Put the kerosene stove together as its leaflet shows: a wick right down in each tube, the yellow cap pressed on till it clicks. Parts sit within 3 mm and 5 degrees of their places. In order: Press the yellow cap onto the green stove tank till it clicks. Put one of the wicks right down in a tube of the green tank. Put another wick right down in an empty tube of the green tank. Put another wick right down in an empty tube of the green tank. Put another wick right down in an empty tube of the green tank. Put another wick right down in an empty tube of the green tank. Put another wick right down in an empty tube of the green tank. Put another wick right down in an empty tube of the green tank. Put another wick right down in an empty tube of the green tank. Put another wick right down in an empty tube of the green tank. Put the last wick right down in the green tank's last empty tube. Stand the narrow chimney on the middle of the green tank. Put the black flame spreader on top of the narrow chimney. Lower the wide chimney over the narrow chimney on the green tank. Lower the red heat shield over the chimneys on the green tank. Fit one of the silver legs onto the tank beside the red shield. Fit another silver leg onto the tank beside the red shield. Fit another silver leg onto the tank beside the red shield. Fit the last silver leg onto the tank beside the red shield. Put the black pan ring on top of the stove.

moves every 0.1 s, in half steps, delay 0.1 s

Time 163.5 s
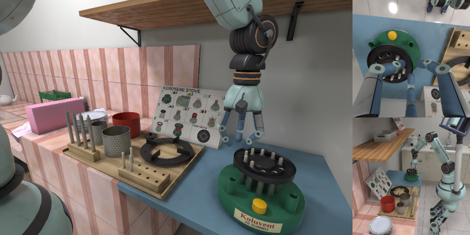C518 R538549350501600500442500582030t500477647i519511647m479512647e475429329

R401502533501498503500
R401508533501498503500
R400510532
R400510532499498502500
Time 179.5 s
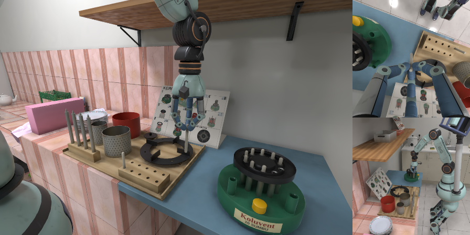C518 R510544363499600501425499566004t500489646i509505645m493504646e457419331

R596482456499490497500
R594482456499490497500
R594482456498490499500
R594484456498492499500
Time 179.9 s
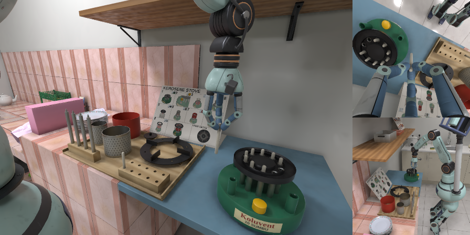C518 R531540354499600501419499559004t500489646i509505645m493504646e467423328

R594484456499492497500
R591484457499492497500
R582486463498494499500
R569490469498494499500
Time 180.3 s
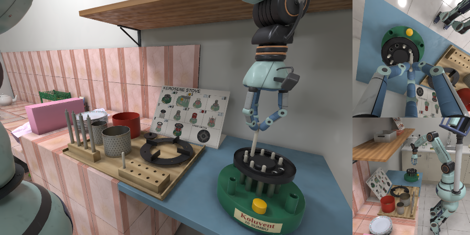C518 R552536344500600500416500554004t500489646i509505645m493504646e478430325

R545498479
R522506488
R508506496
R503506499t500508496i493494496m508494495
